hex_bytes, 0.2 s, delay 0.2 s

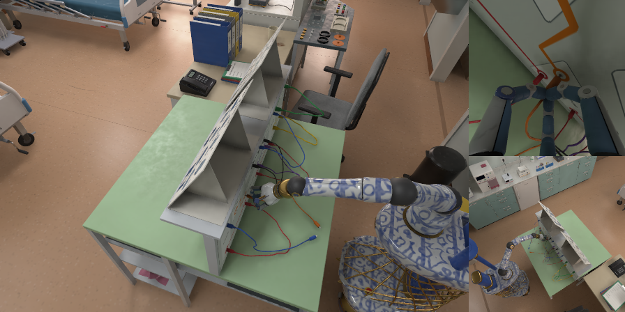R 83 1060 688, -57 77 30, 6 -32 94, 0, tips 0 -8 134, 6 3 131, -6 7 135. Base. Camera 1185, 0 75 66, 100 0 0

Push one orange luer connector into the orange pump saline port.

7FA7FE8067F68247FDF68800800800800800800800800800800800800
